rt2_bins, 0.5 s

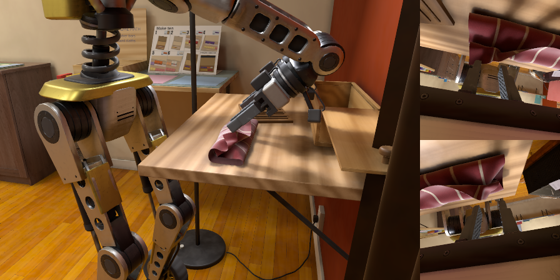R 379 -20 80, -71 -22 -67, 29 -96 0, 30. L 328 148 79, -71 -22 -67, 29 -96 0, 31. Base. Camera 645 -569 271, -48 80 -35, 86 51 -1

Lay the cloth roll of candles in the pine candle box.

0 133 129 141 128 128 128 185 132 130 140 128 128 128 184 128 128 128
